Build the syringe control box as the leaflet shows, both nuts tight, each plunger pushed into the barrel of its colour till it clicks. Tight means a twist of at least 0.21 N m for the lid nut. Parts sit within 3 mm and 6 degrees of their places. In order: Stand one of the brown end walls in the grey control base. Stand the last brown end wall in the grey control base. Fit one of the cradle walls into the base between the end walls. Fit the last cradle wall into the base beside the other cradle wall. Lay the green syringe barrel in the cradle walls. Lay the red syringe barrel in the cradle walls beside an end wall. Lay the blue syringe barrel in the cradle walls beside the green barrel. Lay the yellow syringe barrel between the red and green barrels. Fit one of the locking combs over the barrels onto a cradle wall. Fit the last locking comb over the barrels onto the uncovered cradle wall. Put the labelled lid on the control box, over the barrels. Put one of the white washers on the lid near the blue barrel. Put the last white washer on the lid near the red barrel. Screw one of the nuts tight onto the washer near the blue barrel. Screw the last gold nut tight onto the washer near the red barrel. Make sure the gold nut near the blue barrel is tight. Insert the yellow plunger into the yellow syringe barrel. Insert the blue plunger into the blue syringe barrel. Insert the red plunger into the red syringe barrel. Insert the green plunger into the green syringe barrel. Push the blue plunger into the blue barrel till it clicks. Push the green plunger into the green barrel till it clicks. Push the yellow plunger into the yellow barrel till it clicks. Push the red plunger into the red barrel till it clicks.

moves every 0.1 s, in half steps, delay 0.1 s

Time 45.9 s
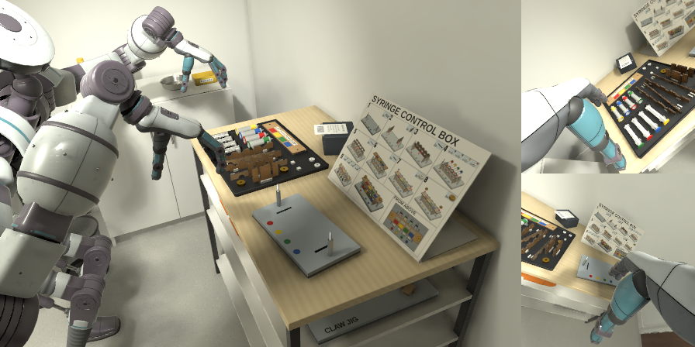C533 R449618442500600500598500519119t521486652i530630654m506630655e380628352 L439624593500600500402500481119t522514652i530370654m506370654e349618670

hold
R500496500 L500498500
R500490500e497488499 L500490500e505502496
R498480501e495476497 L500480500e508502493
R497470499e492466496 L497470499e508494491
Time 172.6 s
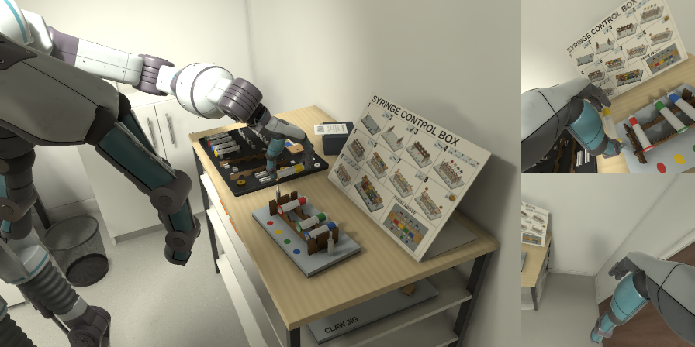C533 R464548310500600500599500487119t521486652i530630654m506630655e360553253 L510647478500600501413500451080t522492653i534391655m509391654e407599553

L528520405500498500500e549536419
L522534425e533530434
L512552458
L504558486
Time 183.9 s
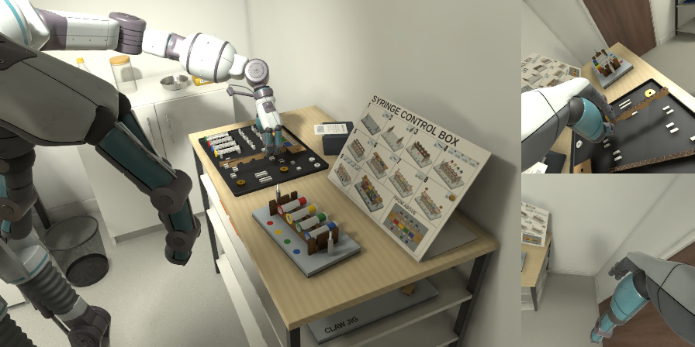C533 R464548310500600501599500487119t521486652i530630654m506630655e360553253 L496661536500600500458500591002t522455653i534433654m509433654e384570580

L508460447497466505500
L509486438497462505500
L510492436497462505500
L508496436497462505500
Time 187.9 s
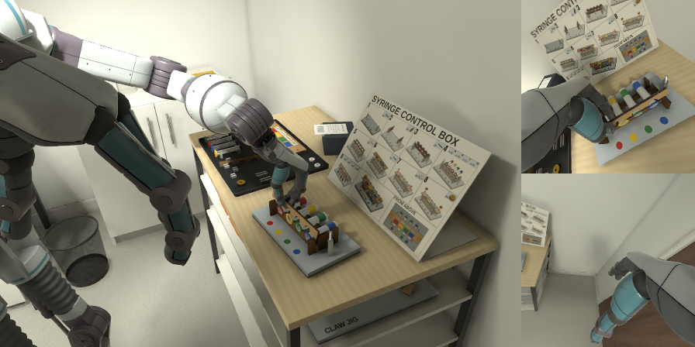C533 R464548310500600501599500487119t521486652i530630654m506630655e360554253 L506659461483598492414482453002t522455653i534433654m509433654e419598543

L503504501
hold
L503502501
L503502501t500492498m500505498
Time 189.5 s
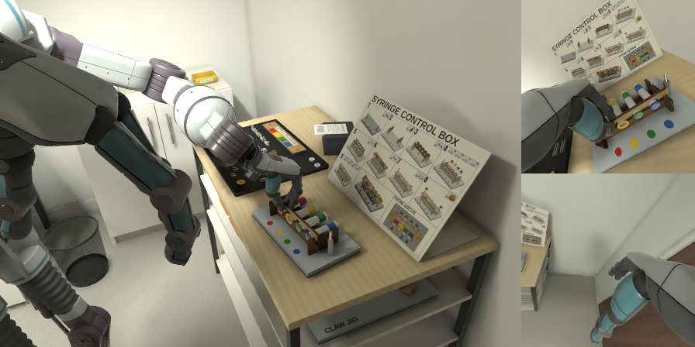C533 R464548310500600501599500487119t521486652i530630654m506630655e360554253 L505661460504600504412505452002t521455653i534433654m509433654e417601543

hold
L502502499
L503504501499500503500
L503506501499500504500
L503506501
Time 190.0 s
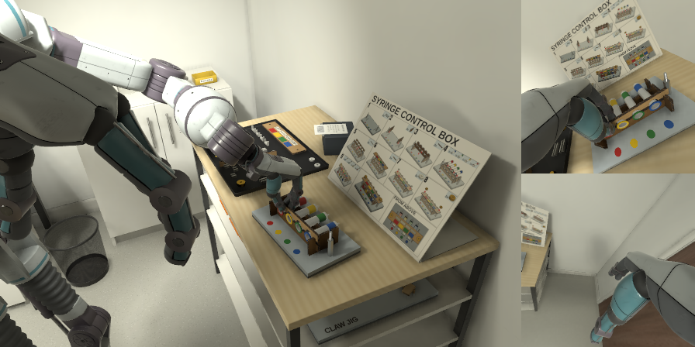C533 R464548310500600501599500487119t521486652i530630654m506630655e360554253 L505662461503600503412504452002t521455653i534433654m509433654e417601543

L502506499
L500508500
Lt501491497i499504499
hold
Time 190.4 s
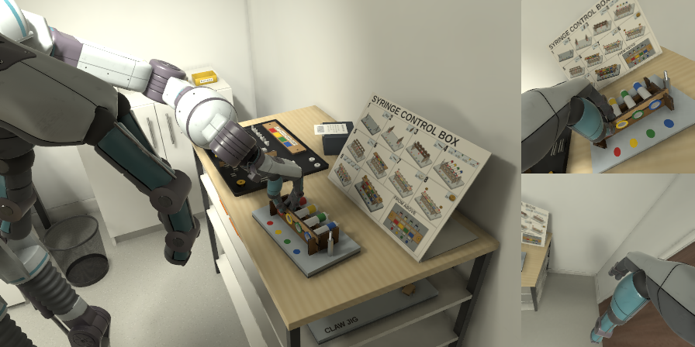C533 R464548310500600501599500487119t521486652i530630654m506630655e360554253 L506663460503600503412504452002t521455653i534433654m509434654e417601543

hold
Lt500495499i500502499m500502499
Lt500500501i500500499m500500501
Lt500501500i500499500m500499500
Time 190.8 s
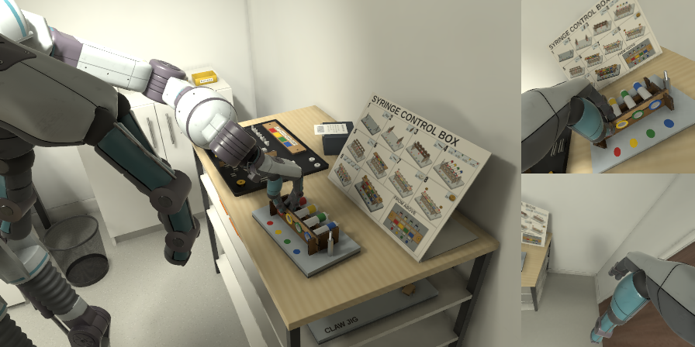C533 R464548310500600501599500487119t521486652i530630654m506630655e360554253 L506663461503600503412504452002t521456653i534433655m509434654e417601543

Li500499500
Lt500500499i500498500m500498500
Lt500501499i500498500m500498500
Lt500505499i500494500m500493500
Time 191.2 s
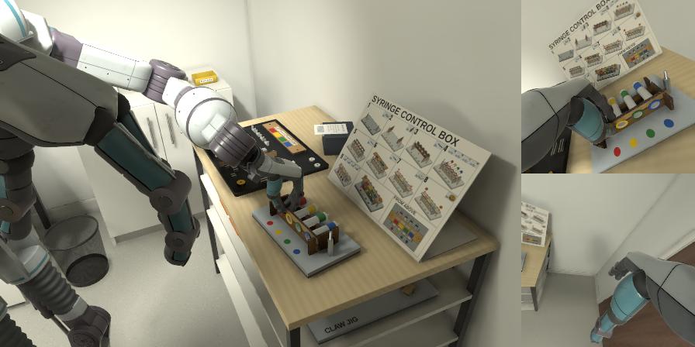C533 R464548310500600501599500487119t521486652i530630654m506630655e360554253 L506663460503600503412504452005t521458653i534432654m509433654e417601543

Lt500506500i500490500m500489500
Lt500504501i500490501m500488501
Lt500500501i500492501m500491501
Lt500498500
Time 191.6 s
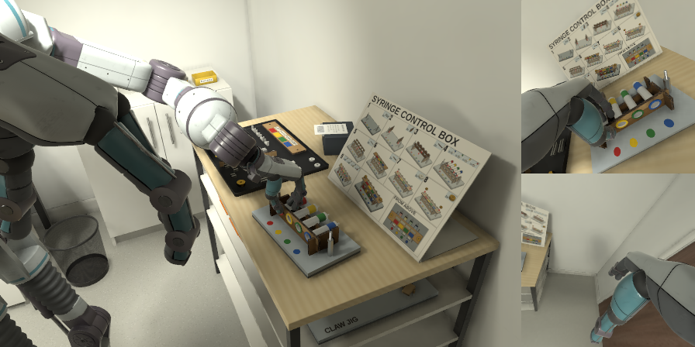C533 R464548310500600501599500487119t521486652i530630654m506630655e360554253 L506663461503600503412504452020t521463653i533423654m509422654e417601543

hold
Lm500500501
Lt500499500i501500500
Li500501500m500502501
Li500503500
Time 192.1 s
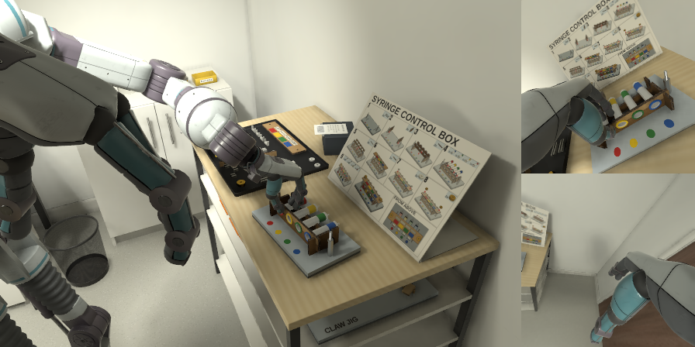C533 R464548310500600501599500487119t521486652i530630654m506630655e360554253 L506663461503600503412504452020t521461653i534420655m509420655e417601543

Li500503500m500502500
L500498500t500502500i500501500m500501500
L500488500
L500470500
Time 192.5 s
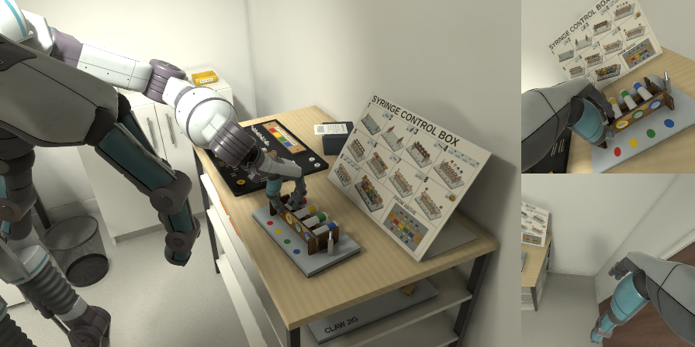C533 R464549310500600501599500487119t521486652i530630654m506630655e360554253 L506663461503600504412504452019t521461653i534423655m509422655e417601543

L500454500
L496444508500504500500e506472517
L492438521501512502500e497458535
L487448538501522502500e476452556
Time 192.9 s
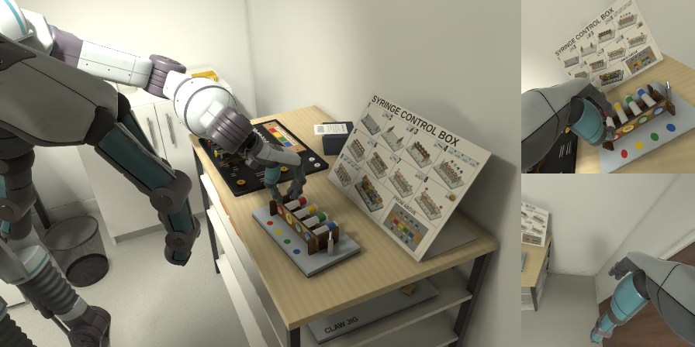C533 R464549310500600501599500487119t521486652i530630654m506630655e360554253 L505653462503600503411504454020t521462653i534422655m509422655e418598545

L480476555499530503500e454452572
L476502567499536503500e440452581
L477508571499538503500e436448580
L478504568499540503500e434442574
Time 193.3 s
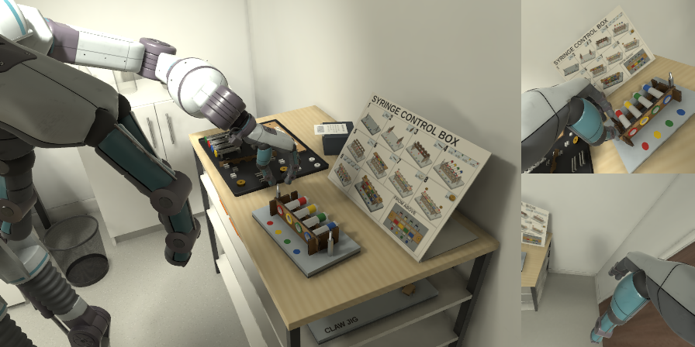C533 R464549310500600501599500487119t521486652i530630654m506630655e360554253 L501648473502600503403503475020t521462653i534422655m509422655e410588558

L478504568499540503500e434438568
L476506569498538501500
L474508569498538501500
L476506569499540503500
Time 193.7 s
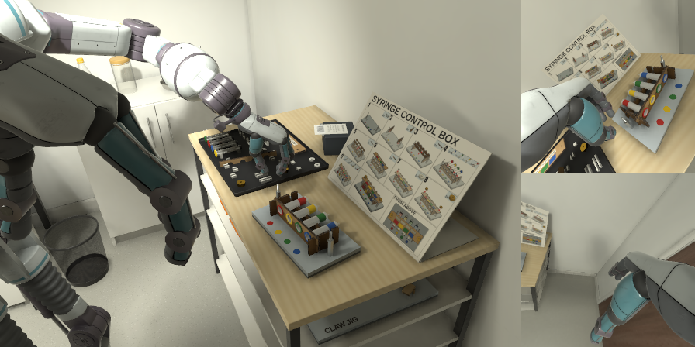C533 R464549310500600501599500487119t521486652i530630654m506630655e359553253 L497649487502600503400502503020t521462653i534422655m509422655e397576572

L476506569497540503500
L476508569497538503500
L479508570499538503500
L479506570499538503500
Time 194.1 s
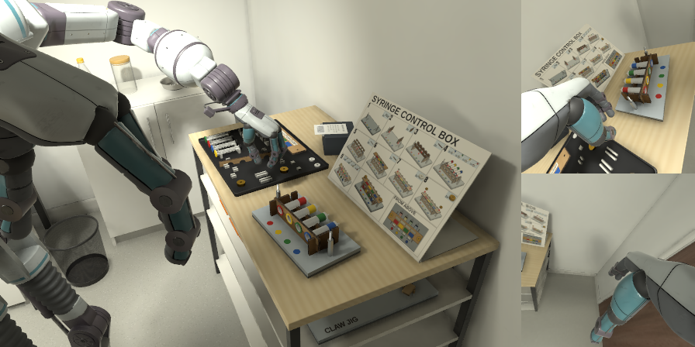C533 R464548310500600501599500487119t521486652i530630654m506630655e359553253 L492650501501600503405500531020t521462653i534422655m509422655e385564581

L479506570498538501500
L478506568498538501500
L478506568499538503500
L478506568499538503500
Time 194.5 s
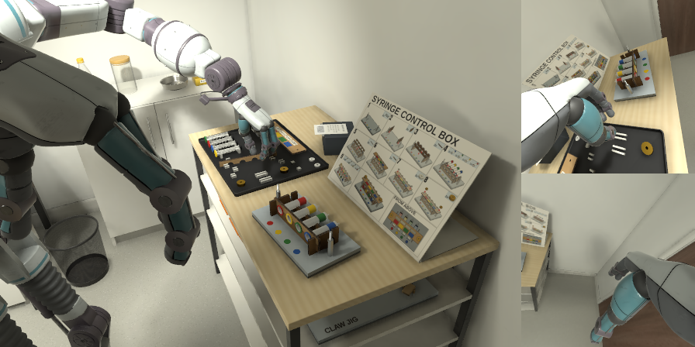C533 R464548310500600501599500487119t521486652i530630654m506630655e359553253 L487651516501600502417500556020t521462653i534422655m509422655e377555586

L480506568499538503500
L479508570499538503500
L478506568499538503500
L478506568499538503500
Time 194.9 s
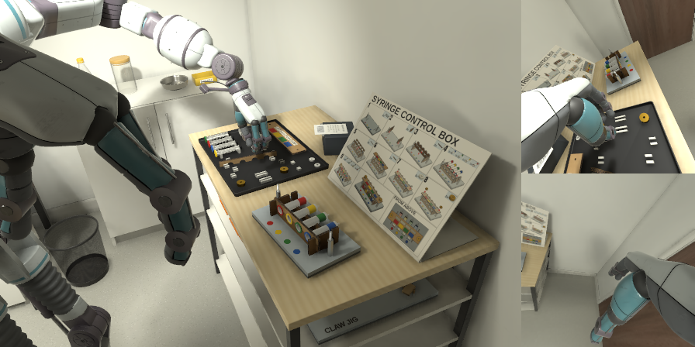C533 R464548310500600501599500487119t521486652i530630654m506630655e359553253 L482652530501600501436499577020t521462653i534422655m509422655e373551588

L478506568499538503500
L480508568499538503500
L479510566499538503500
L483518556499532503500
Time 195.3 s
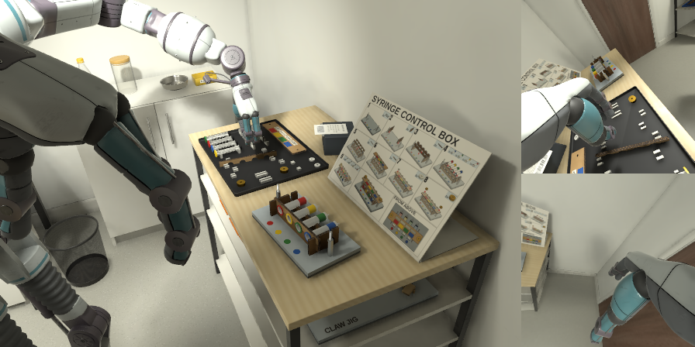C533 R464548310500600501599500487119t521486652i530630654m506630655e359553253 L478653544501600500459500591020t521462653i534422655m509422655e372550588

L488534540501522502500
L492542521501514502500
L497534509
L499520503
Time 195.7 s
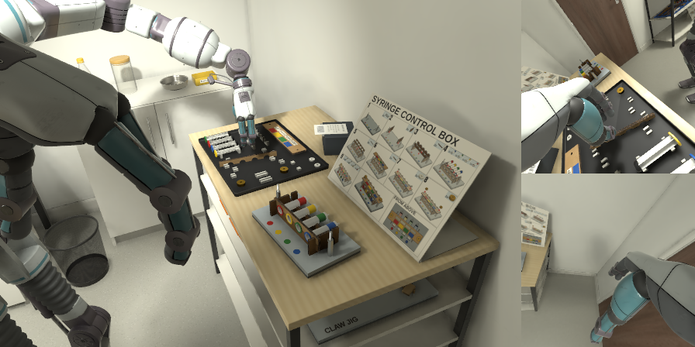C533 R464548310500600501599500487119t521486652i530630654m506630655e359553253 L475659551500600500473500596020t521462653i534422655m509422655e374554587

L500510500
L499506498
hold
L500502500
hold
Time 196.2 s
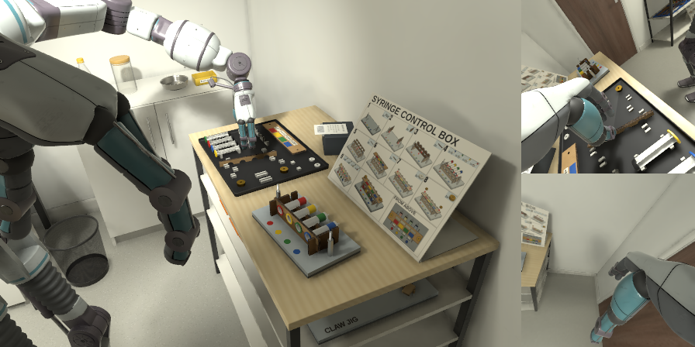C533 R464548310500600501599500487119t521486652i530630654m506630655e360553253 L475662551500600500473500596020t521462653i534422655m509422655e375555587

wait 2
L500510500
L502524499
L502538499
L503546501499502498500e515516493
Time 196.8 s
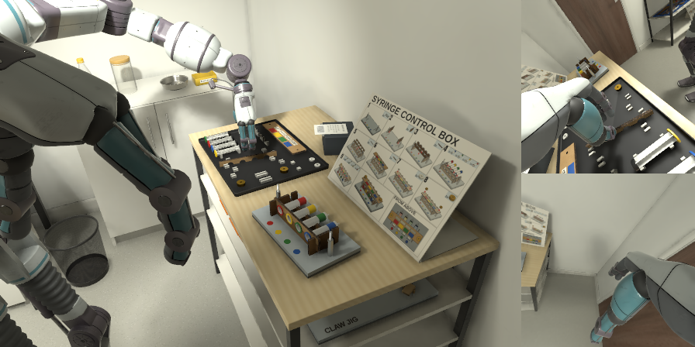C533 R464548310500600501599500487119t521486652i530630654m506630655e360553253 L475664551500600500473500596020t521462653i534422655m509422655e375557586

L501544502
L500536500
L500524500
L500516500
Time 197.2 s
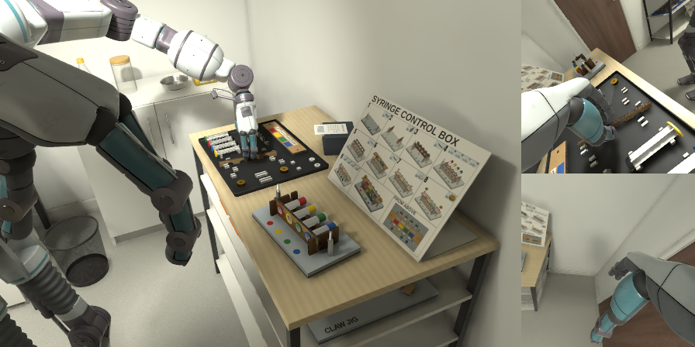C533 R464548310500600500599500487119t521486652i530630654m506630655e360554253 L476673551500600499474501597020t521462653i534422655m509422655e378560585

L500510500
hold
hold
hold
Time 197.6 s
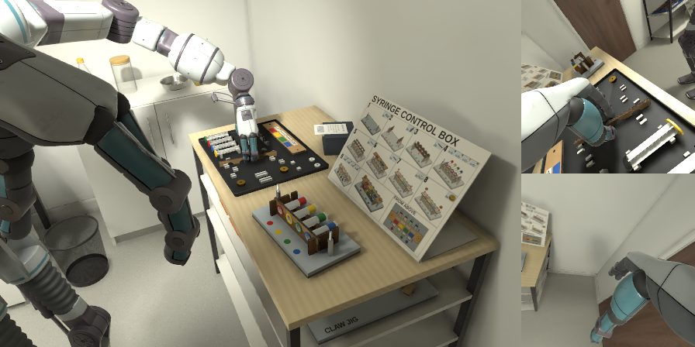C533 R464548310500600501599500487119t521486652i530630654m506630655e360553253 L476675551500600500474500597020t521462653i534422655m509422655e379562584

Lt500497500i500504500m500504500
Lt500496500i500505500m500506500
Li500506500m500506500
Lt500496500i500506499m500506499
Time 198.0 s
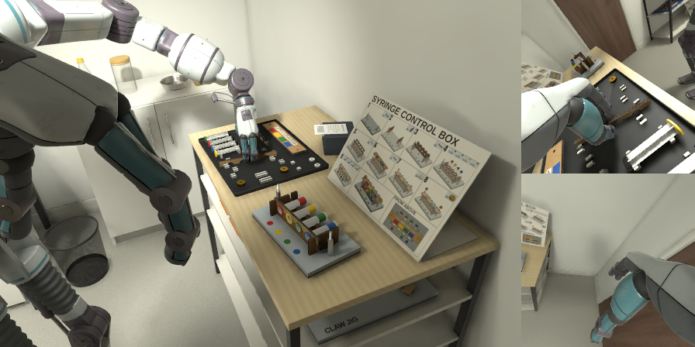C533 R464548310500600501599500487119t521486652i530630654m506630655e360553253 L476675551500600500474500597013t521459653i534426655m509426655e379562584

Lt500496500i500506499m500506499
Lt500496500i500505500m500506500
Lt500496500i500504500m500505500
Lt500499500i500499500m500500499
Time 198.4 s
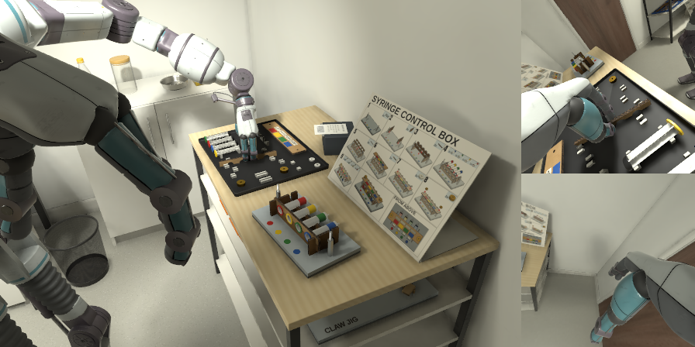C533 R464548310500600501599500487119t521486652i530630654m506630655e360554253 L476675551500600500474500597004t521456653i534432655m509432655e379562584

Lt501495498i499500499m500501498
Lt501492497i499502499m499502498
Lt501491497i499504498m499504498
hold
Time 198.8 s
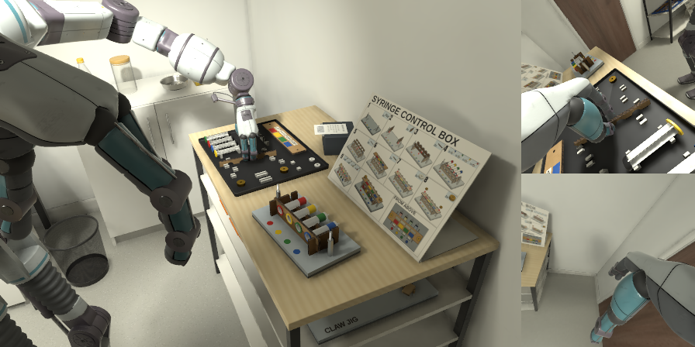C533 R464548310500600501599500487119t521486652i530630654m506630655e360554253 L476675551500600500474500597002t522454653i533431654m509432654e379562584

Lm500505498
Li499504499
hold
L500496500
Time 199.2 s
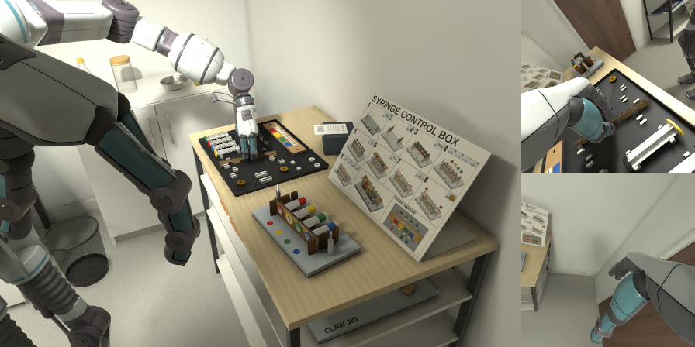C533 R464548310500600501599500487119t521486652i530630654m506630655e360553253 L476675551500600500474500597002t521454653i533432654m509432654e379562584

L498488501
L498480501
L500476500
L500466500
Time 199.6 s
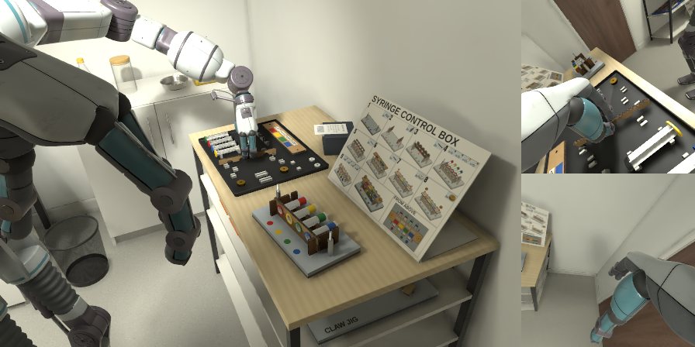C533 R464548310500600501599500487119t521486652i530630654m506630655e360553253 L475672551500600500474500597002t521454653i533432654m509432654e378560585

L500450500
L503428497500496500500
L506408487500492500500
L513416470500484500500
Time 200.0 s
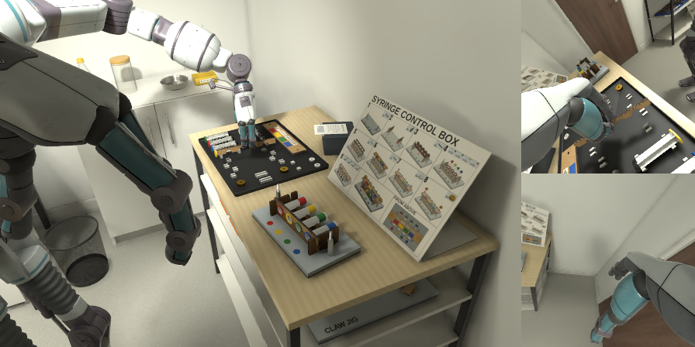C533 R464548310500600500599500487119t521486652i530630654m506630655e360554253 L476660551501600500472500596002t521454653i533432654m509433654e375555586

L523446448501472497500
L530478431501464496500
L533490428501460496500
L533496428501460496500
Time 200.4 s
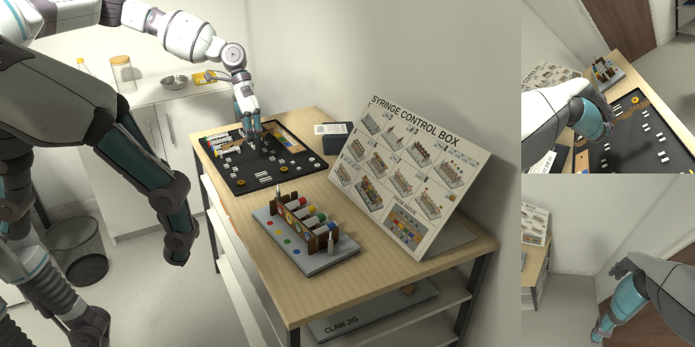C533 R464549310500600501599500487119t521486652i530630654m506630655e360554253 L481650539502600502453500588002t521454653i533432654m509433654e372550588

L533498426500460494500
L531498427500462494500
L529498429499464492500
L530498431499464492500
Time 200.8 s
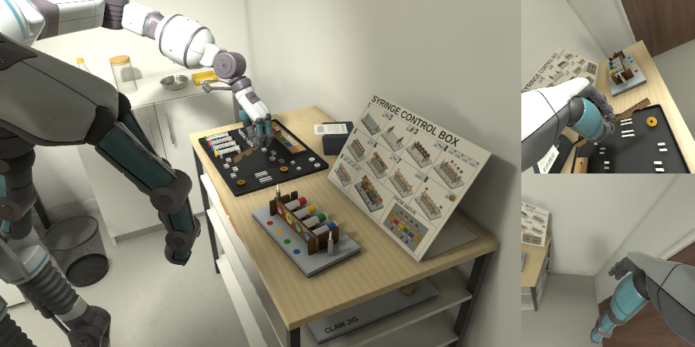C533 R464548310500600500599500487119t521486652i530630654m506630655e360554253 L488649525504600503430501571002t521454653i533432654m509433654e374552587

L531498433500464494500
L532498431500464494500
L531498429501462491500t500493498
L533500428501462491500
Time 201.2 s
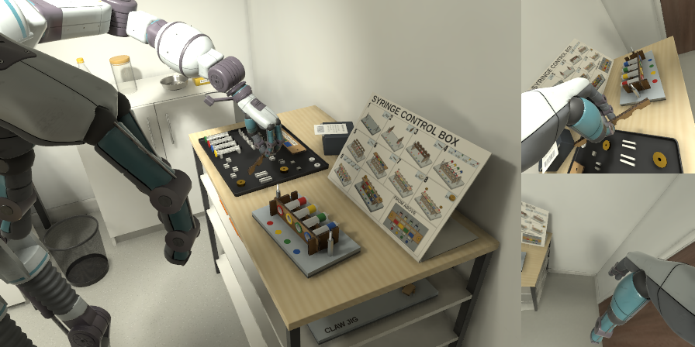C533 R464548310500600500599500487119t521486652i530630654m506630655e360553253 L495649510507600505414504551002t521454653i533432654m509433654e380557585

L535498427499460492500
L535498427499460492500
L534498426499460492500
L534500426499460492500
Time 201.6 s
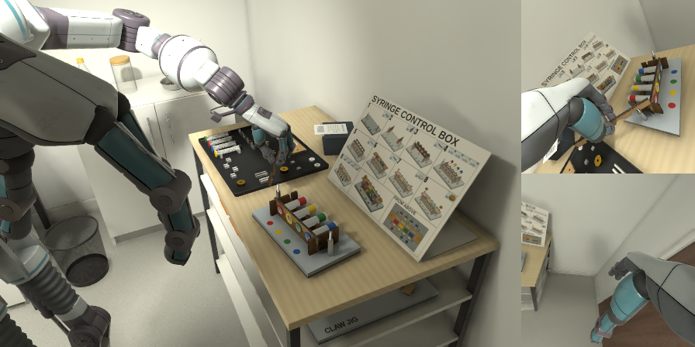C533 R464548310500600500599500487119t521486652i530630654m506630655e360553253 L502648495511599506403509524002t521455653i533432654m509433654e389569579

L535498427499460492500
L533500426499460492500
L533498426499460490500
L533500426499460492500
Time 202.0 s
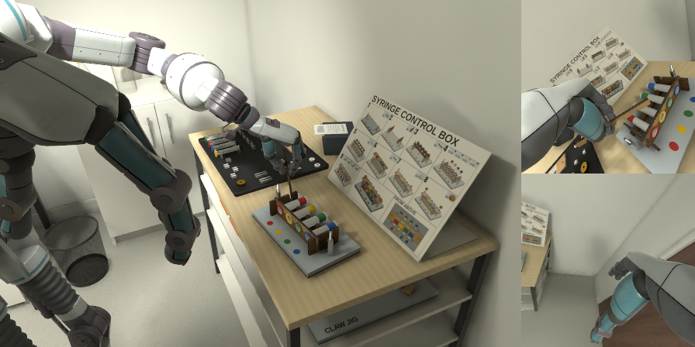C533 R464548310500600500599500487119t521486652i530630654m506630655e360553253 L509648480514599508401515495002t521455653i533432654m509433654e400585567

L535500427499460492500
L534500426499460492500e564562401
L533502428499462492500e561554398
L530508431499466492500e552548403
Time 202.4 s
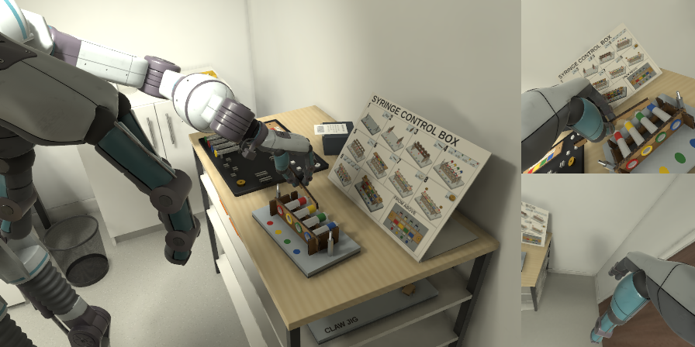C533 R464548310500600500599500487119t521486652i530630654m506630655e360553253 L516647465518598510408520467002t521455653i533432654m509433654e413599548

L521526449500474494500e533540422
L513542468501482496500e516532446
L506540487
L501530496
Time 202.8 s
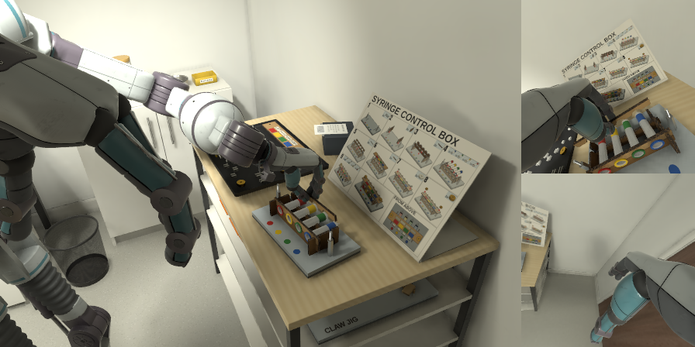C533 R464548310500600500599500487119t521486652i530630654m506630655e360553253 L520653456520597512415523452002t521455653i533432654m509433654e420608532

L500514500
L500508500
L500504500
hold
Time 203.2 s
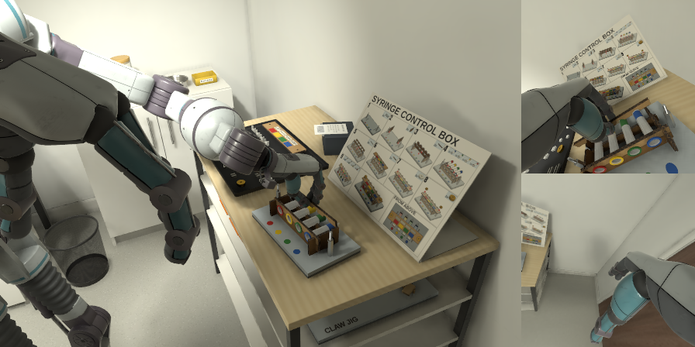C533 R464548310500600500599500487119t521486652i530630654m506630655e360553253 L520656456520597512415523452002t521455653i533432654m509433654e420609531

hold
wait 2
L498504501501500497500
L496508501503502497500
L496512501503504497500
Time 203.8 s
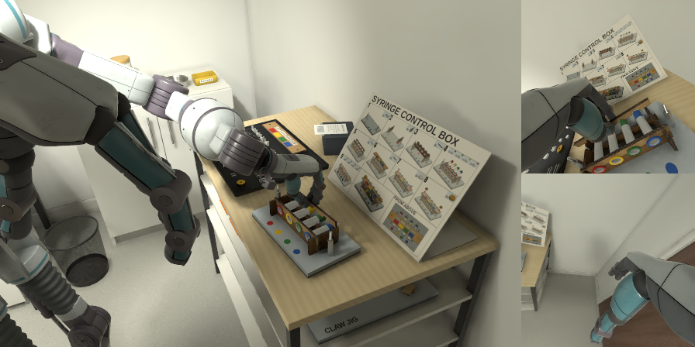C533 R464548310500600501599500487119t521486652i530630654m506630655e360553253 L520656456521597513416524452002t521455653i533432654m509433654e420610531

L498512501503502497500
L498514501
L498512501
L500506500
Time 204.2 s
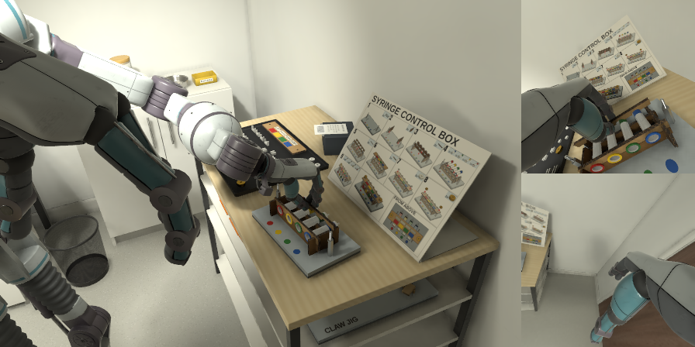C533 R464548310500600501599500487119t521486652i530630654m506630655e360553253 L520658456523596514415527454002t521455653i533432654m509433654e419611531

L499504498
L497502499
L496502499
L497500499
